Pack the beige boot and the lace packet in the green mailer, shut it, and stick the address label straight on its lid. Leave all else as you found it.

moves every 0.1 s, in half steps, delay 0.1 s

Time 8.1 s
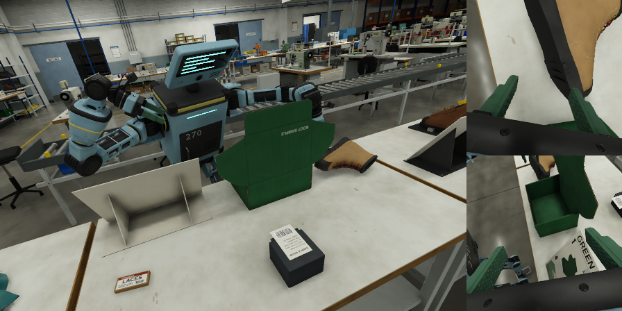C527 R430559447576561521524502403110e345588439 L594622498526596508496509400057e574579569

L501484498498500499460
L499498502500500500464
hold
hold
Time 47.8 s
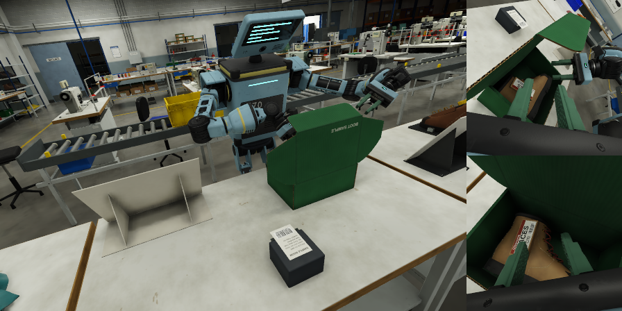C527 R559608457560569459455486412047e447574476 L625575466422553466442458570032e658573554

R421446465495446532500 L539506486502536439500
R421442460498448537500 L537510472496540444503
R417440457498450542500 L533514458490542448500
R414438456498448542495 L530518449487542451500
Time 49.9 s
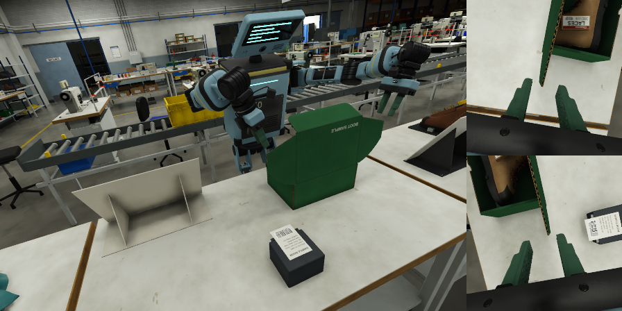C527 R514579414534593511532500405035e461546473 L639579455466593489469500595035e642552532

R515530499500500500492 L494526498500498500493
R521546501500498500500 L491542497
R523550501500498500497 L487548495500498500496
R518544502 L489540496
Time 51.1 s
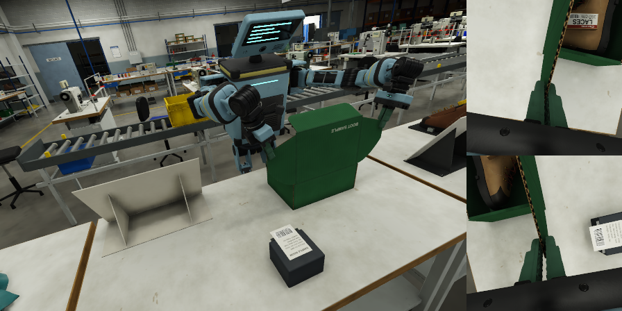C527 R520592414533593512532500405002e462553472 L635591453467593488467500594003e644560534

hold
hold
R497500509500512500500 L496500511502490501507
R495500521500526500507 L490500522502476501500
R494500536498540499500 L480500533500460500500
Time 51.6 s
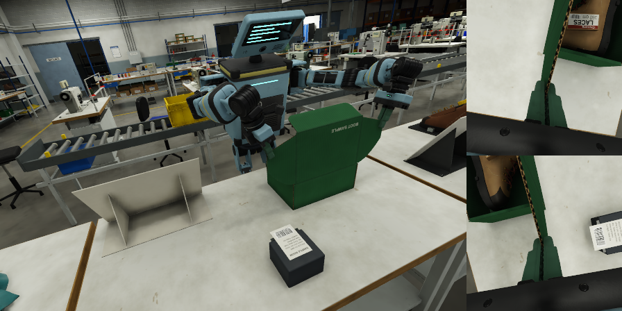C527 R520592416534594510526500404002e456554473 L635591455467593486461501592003e647562537

R497500547500552500500e418500518 L473500542500448500500
R500500555501560498500 L466500543502442501500
R507500555501562498500 L461500541501440503500
R514500553500562500500 L454500535501438503500
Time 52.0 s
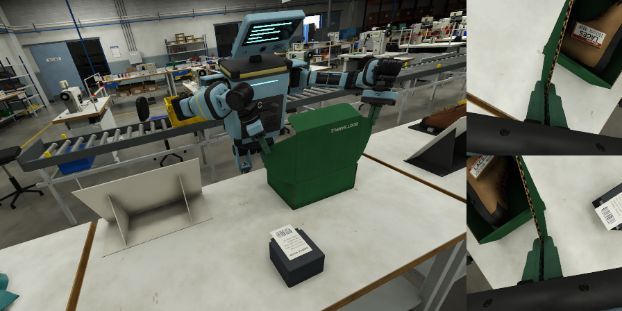C527 R519592426535593494486499401002e439554477 L629591463476593473428501569003e657567550

R521500551502562501500 L450498529502438501500
R526500549503562499500 L448498522502440501500
R531500546501562498500 L447498518500440500500
R536502542498560499500 L445500513500440500500
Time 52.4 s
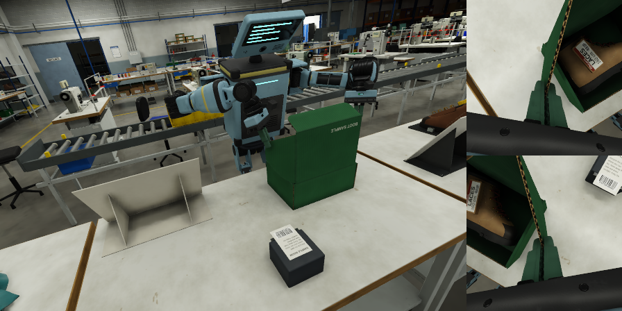C527 R524591437529593479441500419002e438551478 L619591469491593465404501527003e658567551

R540502539498560499500 L442500508497440501500
R542506538497560497500 L441502505494440500500
R542510538492560493500e553484486 L441508505490442499500
R534524543481552487500 L443520512477450499500
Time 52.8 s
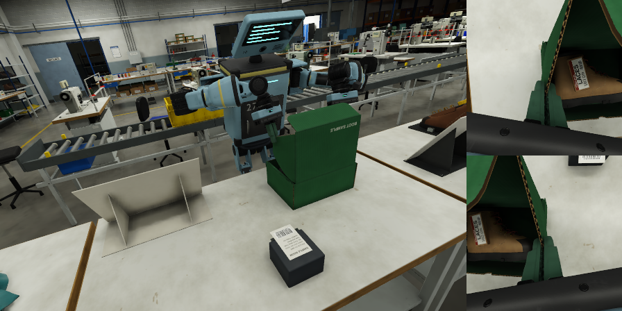C527 R532592446517592465411500455002e448548475 L607592471509592462402501480003e652568543

R522538548469540485500 L450534523466460495500
R507550547462524483500 L461546533461478491500
R493556540461506485500 L477552537460496488500
R483560530461494491500 L490556537461506485500
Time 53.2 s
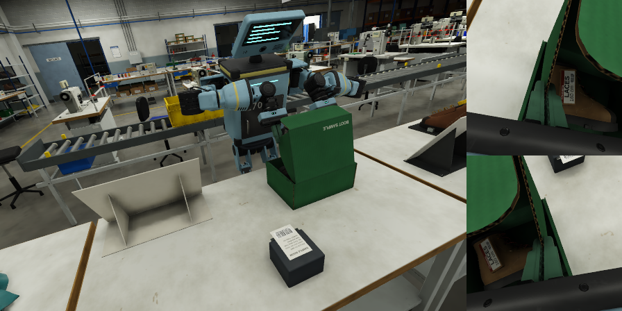C527 R536601456516577439402504479003e451553474 L598600477525578442410497456003e651576544

R480558523462488493500 L495554532465512484500
R483546518470488496500 L498542525473514487500e517522536
R488532511481492500500 L499528516482512490519e516480516
R494518504491496501500 L499514508e510466501
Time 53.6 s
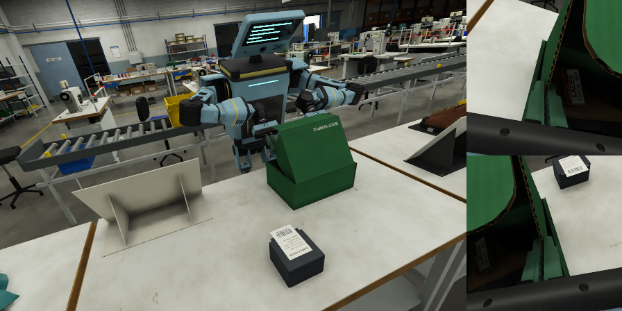C527 R532611462526558422404503471003e449562474 L597610483529558424407498463004e654580550

R497508501 L501506503499502497500e504482499
hold
hold
hold
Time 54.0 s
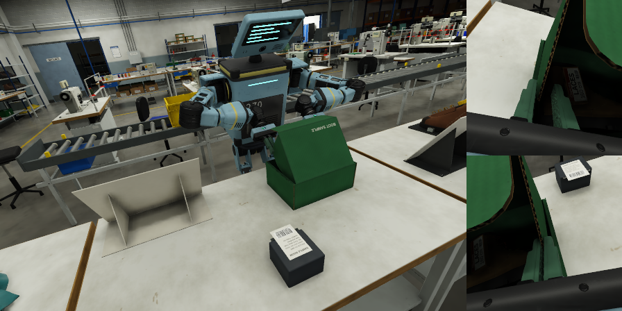C527 R531612462526555421405502470002e449562474 L597612484528556422406499465022e655578550

hold
L497504514516504510500
L492510529535508520500
L490512543547508529500
L487510551551510530503e524472527
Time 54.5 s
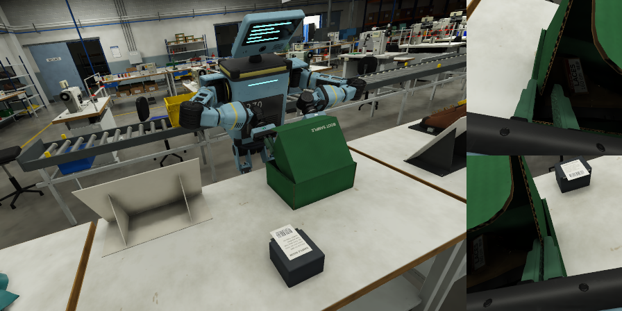C527 R531612462526555421405502470002e449562474 L596613488519571432406494468022e658575554

L492494542538512517500e519468519
L500472530525516502507
L506444538524526491500
L510422550530536485509
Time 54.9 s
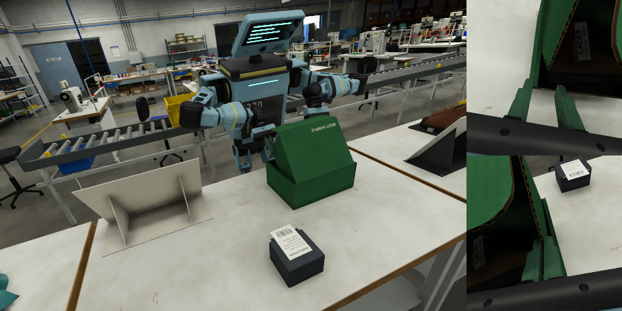C527 R531612462526556421405502470002e449563474 L594609497505588452403493476032e661566557

L512410553535544484500
L512410546535548484511
L508418526530552487500
L505430504524556491515
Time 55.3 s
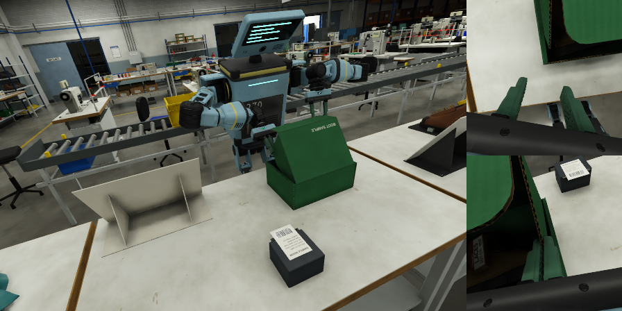C527 R531612462526556421405502470002e449563474 L596590508502596473401505510052e661553557

L502444475518558498500
L499456453512562502517
L495466435508566507500e476494464
L491474421505566510516e472498459
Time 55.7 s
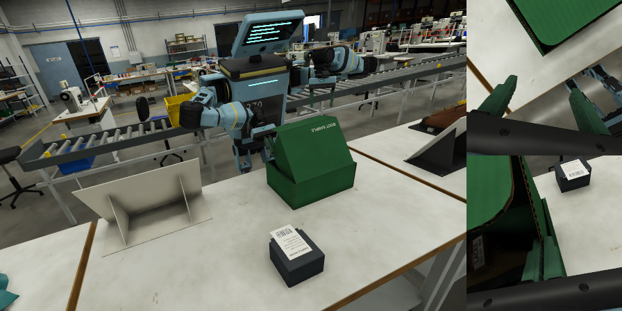C527 R531612462526556421405502470002e449562474 L596578502493599486416502555083e657551550

L488480418504564512500
L483488420503558516506
L471500429506546521500
L459514435511532525500
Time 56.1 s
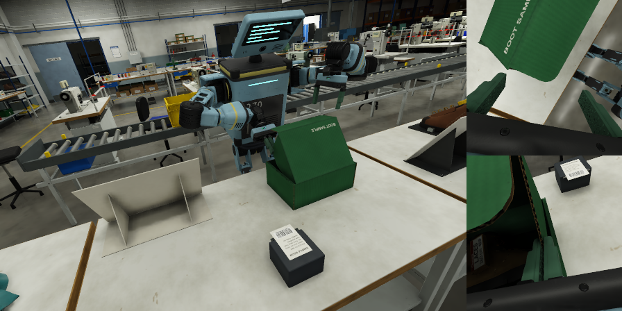C527 R531612462526556421405502470002e449562474 L593574484478597496450492586103e648552539

L445528443516518527500
L441532450518510527500
L453526465514504522500
L471516480508502513500
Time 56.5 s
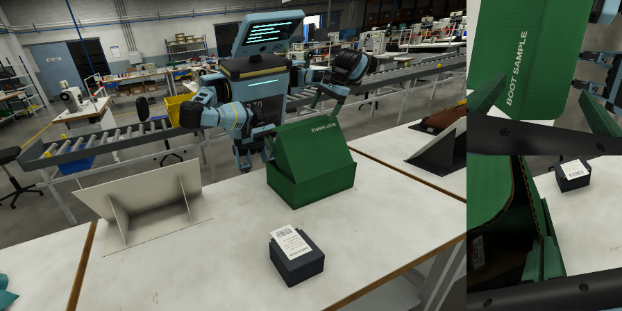C527 R531612462526556421405502470002e449562474 L581580472459590512466472590103e637558528

L488508492502500507500
L497504497
hold
hold
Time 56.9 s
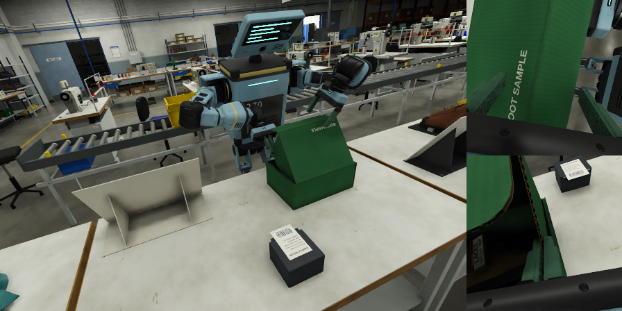C527 R531612462526556421405502470002e449562474 L579581470455588514467469589103e635559527

L496510501
L490520503500500500497
L488532504496500499500
L487536502491498497495
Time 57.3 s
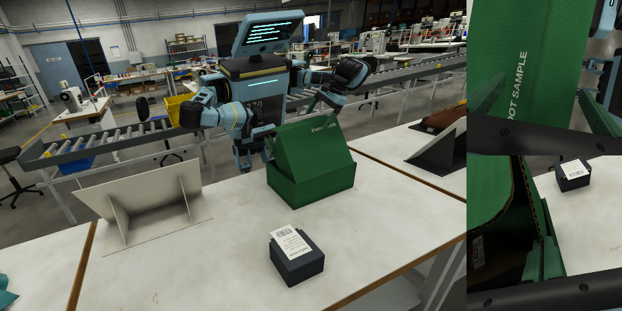C527 R531612462526556421405502470002e449562474 L577584470455588513467470589100e636561528

L492532499479498493500
L499524497466500488492
L501522496460500486500
L502522494458500486491
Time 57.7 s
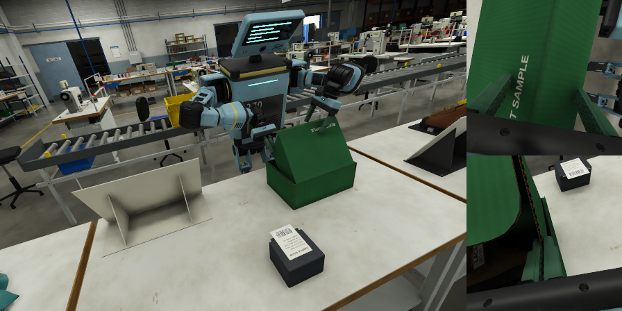C527 R531613462526556422405502470003e449563474 L576590470462592495465490593087e641564532

L503518491459500484500
L503516492459500484490
L503514491460502486491
L503512492466502488490
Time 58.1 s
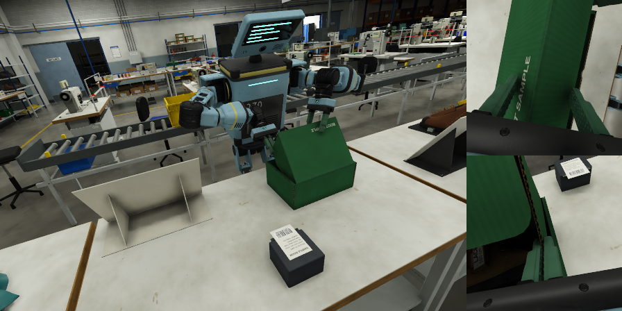C527 R531613462526556422405502469003e449562474 L577594468473590466466524591069e647565537

L503510492475500492493
L503506492485500495500
L504508493491498497500
hold
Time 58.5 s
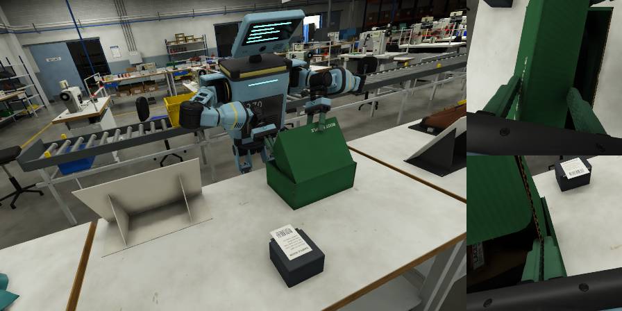C527 R531613462526556422405502470003e449563474 L577594468477585452468540586067e648566539

L504510493499498497494
hold
hold
hold
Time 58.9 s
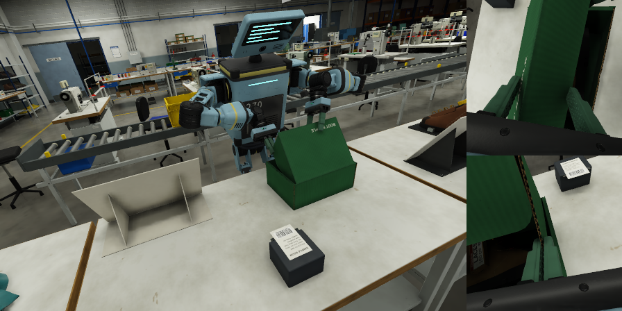C527 R531613462526556422405502470002e449563474 L577594468478585452468540586066e648566539

hold
R500498500499500502520
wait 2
R500500500500500500500 L504506495498500499500
R499504504509498499500
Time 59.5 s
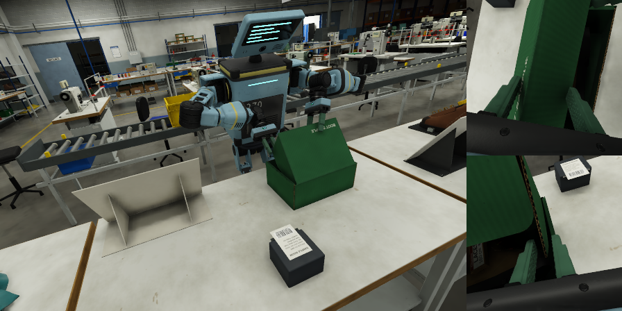C527 R531612462526556421405501469022e449562474 L577595467478585451468541586065e648566539

R496510511525492500500 L504504495
R491514520542488500500e449478514 L503508499497500497500
R488518528556484498500e438474521 L501516504489500496500
R492508529551486494500 L497528514479500493505
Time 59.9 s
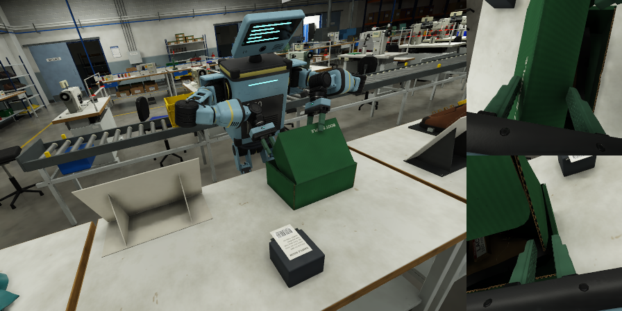C527 R530615466531572438407510465022e439559477 L577595468479584450469543585065e649568540

R500490525535494489500 L495540521472498488500e513522517
R505474529534502482500 L492546525470498490500
R509460543548506472500 L491550527472500490500
R513446549557506462500 L492548525477500492500
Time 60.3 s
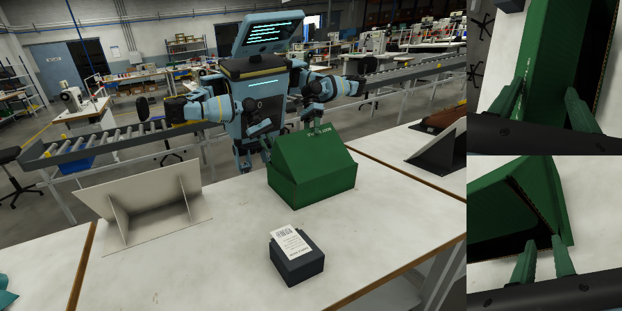C527 R530611473542584464410531468022e430557481 L575604473485573433472562574061e652574544

R515438549559506457500e442496535 L494546519481500494500
R516436533555504451503e440506539 L494544517491500497505
R517432506543502443500e439522543 L494542517504500501500
R515434474528504436500e445532543 L494534517523498506514
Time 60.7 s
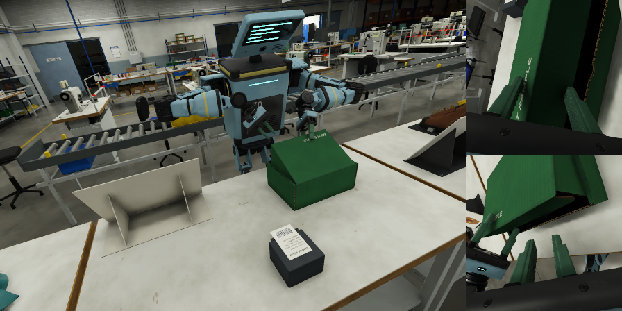C527 R533597481569572496428569493025e417558489 L573613478487566426475570567057e651582547

R515436450516504429500 L494520517544498513500
R512440439506506432500 L494508517553500518514
R509448437504508440500 L494508517551500517500
R506454445503506448500 L497506514544500515500
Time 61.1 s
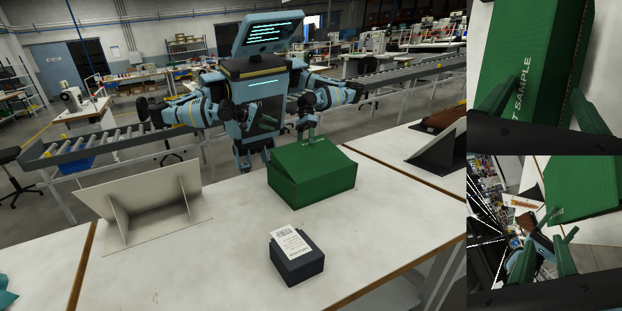C527 R536582470595531498469595504025e411568495 L572617482479584449468543584079e651578544

R505458449502506450503e512582508 L497508514538500513500
R504456446501506448500e525594506 L497514509528500510500
R502454444500506445500e540606507 L497522508517500506500
R499456441502508446500e554612510 L497528508511500504500
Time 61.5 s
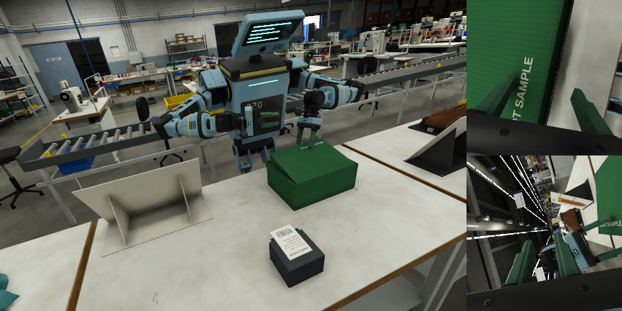C527 R537573458600493493507600507028e416587497 L571619484471591471465518592079e650578543

R494470430502514450500e565614514 L498532506
R490494423503522459500 L499534504
R485532421507530479500 L499526502
R482562422510534501500 L499514502
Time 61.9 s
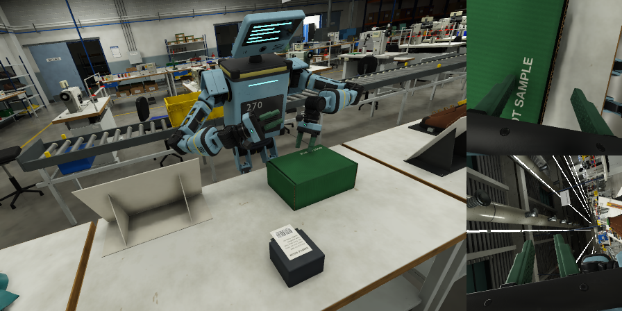C527 R535569442591463480539592505028e428607500 L571626485470592474465514593079e649581544

R480586423512538515500 L499508502
R477598425514540522500 L499504502502500501500
R477604425514540526500 L500502500
R475600426514540526500
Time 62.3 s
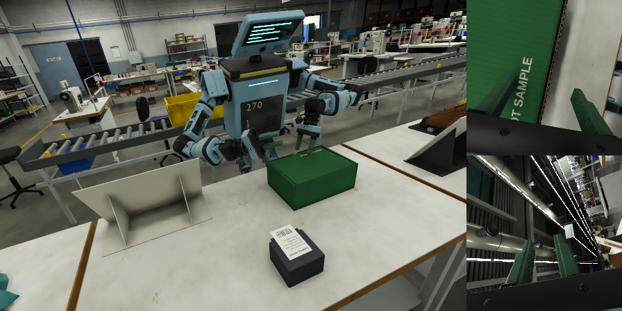C527 R530588425584477452528596504028e427610503 L570627485470592474465514593079e649582544

R473600425516540527500
R473602425516540527500
R470600426514540526500
R471600429514540526500
